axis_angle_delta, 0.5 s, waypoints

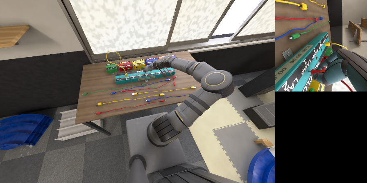R 529 -41 75, 57 3 -82, 1 100 4, 2, tips 13 28 104, 13 49 106, 6 37 55. Base. Camera 7 143 627, 52 -11 -85, -21 -98 0

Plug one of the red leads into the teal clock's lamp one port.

position: 0.1 0.0 -0.3; rotation: -0.49 0.81 0.33 0.1; gripper: 0.0; thumb: 0.2 1.4 -0.5; index: 0.2 -1.5 -0.6; middle: 0.0 0.1 -0.2
base: 0.0 0.0 0.0
